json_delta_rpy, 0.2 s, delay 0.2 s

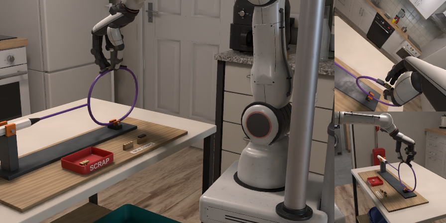R 629 -96 253, -1 -9 -100, 99 -17 0, 26, tips 21 42 176, 34 90 178, 9 89 178, -14 57 94, -30 55 85. Base. Camera -267 1285 585, 42 -86 -29, -90 -44 1

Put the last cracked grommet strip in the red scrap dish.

{"arm": {"position": {"x": 0.2, "y": -0.3, "z": -0.3}, "grip": 0.15, "thumb": {"thumb_x": 0.2, "thumb_y": -0.4, "thumb_z": 1.0}, "index": {"index_x": 0.0, "index_y": -2.6, "index_z": 0.0}, "middle": {"middle_x": 0.0, "middle_y": -2.4, "middle_z": 0.0}, "little": {"little_x": 1.4, "little_y": -0.2, "little_z": 0.1}}}
